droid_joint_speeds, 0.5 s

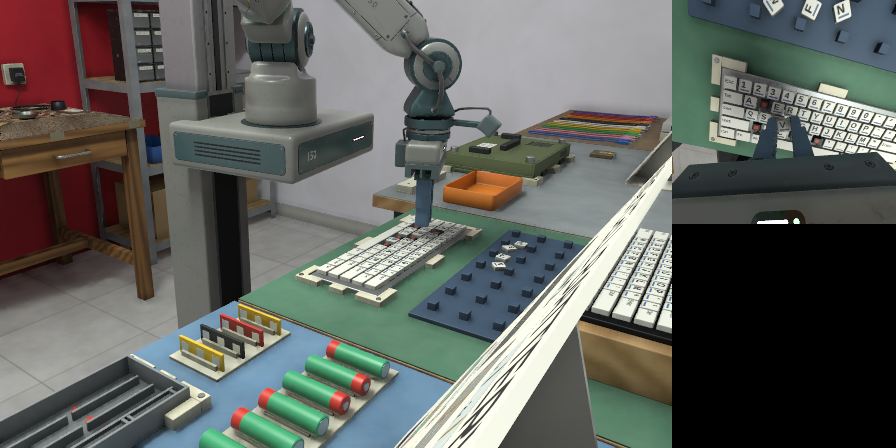R joints -108 -55 -122 122 -69 48 19, 440 -185 48, 1 1 -100, 22 -98 -1, 16. Torso joints 523. Base. Camera 712 -971 324, -45 83 -33, 88 48 1

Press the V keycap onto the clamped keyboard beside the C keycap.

[0.06, 0.06, -0.11, 0.08, -0.02, -0.12, 0.48, 0.87, 0.000, 0.000, 0.000, 0.000]
